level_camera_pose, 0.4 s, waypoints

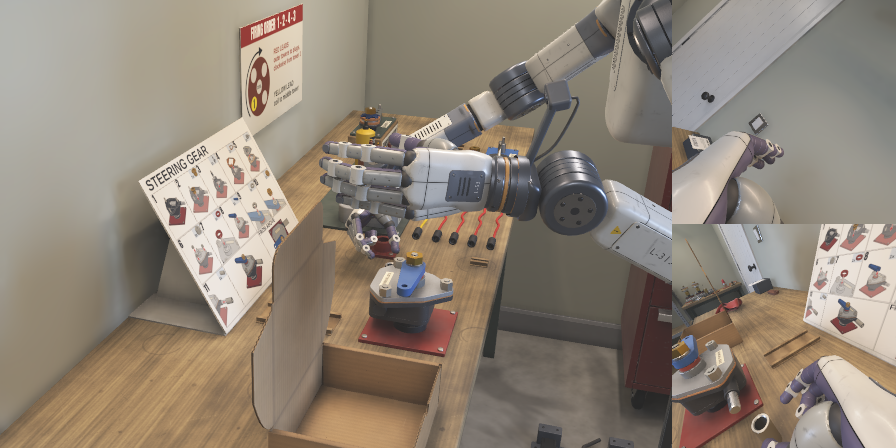R 106 658 1413, 39 57 -72, -88 0 -48, 25, tips 15 20 125, 15 75 126, 6 44 74, -10 41 66, -21 39 60. L 41 267 839, -76 -3 65, 64 9 76, 96, tips 15 12 123, 21 -106 124, 4 -106 125, -13 -107 122, -28 -104 102. Base. Camera 725, 1 39 92, 100 -2 0
R527664603539557428412500452025t500500500i500500500m500500500r500500500l500500500 L510567460424497565564509576096t500500500i500500500m500500500r500500500l500500500 B500500500

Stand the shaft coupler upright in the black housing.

R530673597539557428412500452025
